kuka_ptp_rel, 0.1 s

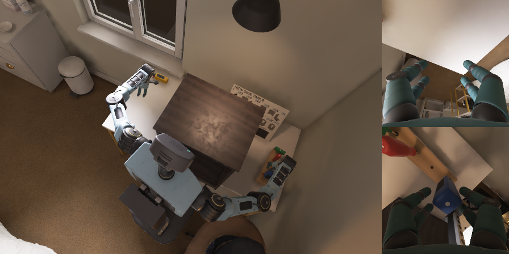R joints 52 42 -49 48 61 -81 129, 554 -436 956, 0 0 -100, -65 -76 0, 51, tips 18 -33 131, 19 33 131, -19 34 132, -19 -33 131. L joints 47 62 -52 62 62 -88 36, 451 564 991, -17 20 -97, -76 -64 0, 64, tips 19 40 131, 19 -40 131, -19 -40 131, -19 40 131. Torso joints 868. Base. Camera -126 -163 2448, 36 19 -91, 62 -78 8

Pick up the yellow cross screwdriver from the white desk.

R: PTP_REL {A1 0.04, A2 0.33, A3 0.10, A4 0.68, A5 0.06, A6 -0.44, A7 0.28}
R: GRIP(50.2)
L: GRIP(63.7)
